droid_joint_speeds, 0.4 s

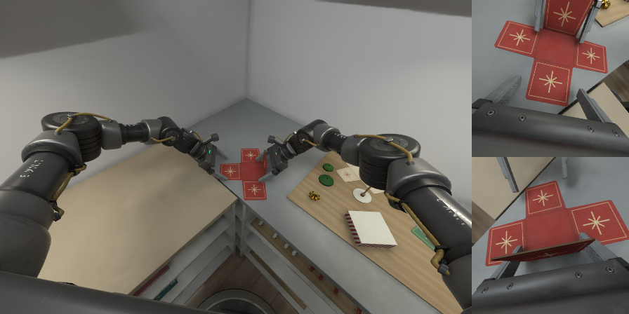R joints 79 7 -111 44 -38 43 -137, 640 -22 817, -11 67 -74, 99 17 0, 109. L joints 80 33 -107 78 -30 19 -119, 615 133 830, 11 -66 -74, -99 -17 0, 110. Torso joints 724. Base. Camera 128 12 1420, 68 10 -73, 14 -99 0

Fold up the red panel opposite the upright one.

[0.00, 0.00, 0.00, 0.00, 0.00, 0.00, 0.00, 0.00, -0.05, -0.02, -0.01, -0.06, 0.03, 0.02, -0.04, 0.00, 0.000, 0.000, 0.000, 0.000]
